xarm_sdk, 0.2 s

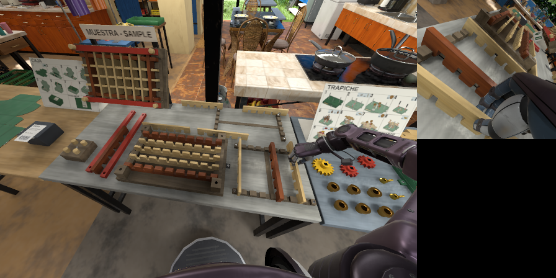R 403 -424 62, -1 0 -100, 27 96 0, 6, tips 13 30 105, 21 48 106, 5 48 105, -8 34 53, -17 33 48. Base. Camera 128 -14 607, 64 -8 -76, -12 -99 0
arm.set_servo_cartesian([403.2, -424.1, 62.3, 179.9, -0.6, 164.3])
arm.set_gripper_position(59)
arm.move_thumb(12.5, 29.9, 104.7)
arm.move_index(20.8, 47.9, 105.9)
arm.move_middle(4.9, 48.3, 104.8)
arm.move_ring(-8.0, 34.2, 52.7)
arm.move_little(-17.3, 32.7, 48.4)
base.move(0.0, 0.0, 0.0)

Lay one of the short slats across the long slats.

arm.set_servo_cartesian([403.6, -422.3, 101.0, 180.1, -2.1, 164.3])
arm.set_gripper_position(0)
arm.move_thumb(13.5, 41.9, 100.6)
arm.move_index(18.7, 39.8, 102.9)
arm.move_middle(4.8, 43.7, 102.9)
arm.move_ring(-8.0, 34.2, 50.7)
arm.move_little(-16.9, 32.7, 47.1)
